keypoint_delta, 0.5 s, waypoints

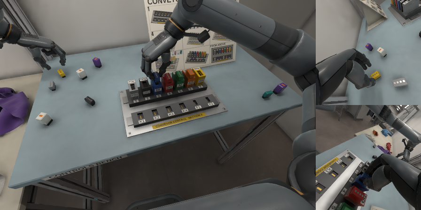R -6 324 389, -2 100 1, -94 -2 -33, 11, tips 17 32 123, 25 60 124, 6 58 125, -14 43 56. L -437 368 511, 0 100 -1, -78 -1 -63, 38, tips 17 -19 124, 26 -74 124, 6 -74 125, -13 -40 67. Base. Camera 1316, 0 79 62, 100 0 0

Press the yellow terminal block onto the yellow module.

R502510500487499498508499504t506542477i498479490m500476486r500500500 L501530501512500510488500491t500491500i500507500m500510500r500500500 B500500500
